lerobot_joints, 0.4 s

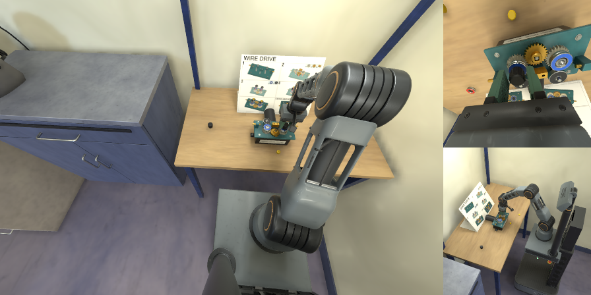R joints 12 28 106 0 45 169, 499 -94 130, 1 0 -100, 2 100 0, 35. Torso joints 554. Base. Head 5 60. Camera 7 172 716, 50 4 -86, 8 -100 0
{"j1.pos": 12.1, "j2.pos": 28.3, "j3.pos": 105.8, "j4.pos": 0.1, "j5.pos": 45.3, "j6.pos": 169.2, "grip.pos": 37, "t1.pos": 554.3, "forward.pos": 0.0, "left.pos": 0.0, "turn_left.pos": 0.0, "pan.pos": 4.6, "tilt.pos": 59.6}

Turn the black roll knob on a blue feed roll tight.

{"j1.pos": 12.1, "j2.pos": 28.4, "j3.pos": 105.8, "j4.pos": 0.2, "j5.pos": 45.4, "j6.pos": 151.8, "grip.pos": 37, "t1.pos": 554.2, "forward.pos": -0.2, "left.pos": 0.0, "turn_left.pos": 0.0, "pan.pos": 4.6, "tilt.pos": 59.6}
